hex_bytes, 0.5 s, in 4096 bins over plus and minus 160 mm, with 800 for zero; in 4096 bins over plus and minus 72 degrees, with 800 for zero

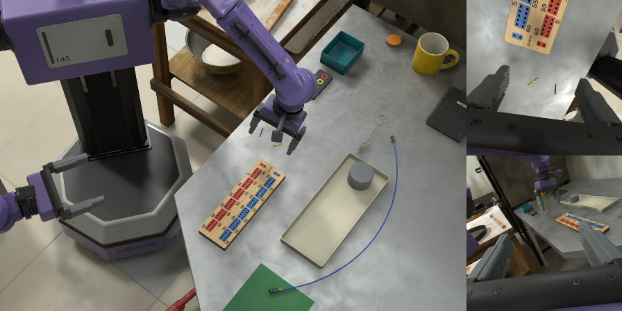R -295 1289 727, 90 7 42, 41 15 -90, 94. L 107 1398 909, -19 98 1, -87 -17 47, 94. Camera 1485, 1 85 52, 100 -1 0

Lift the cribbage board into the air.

80080080080080080000097F76A81B88C7B1890000
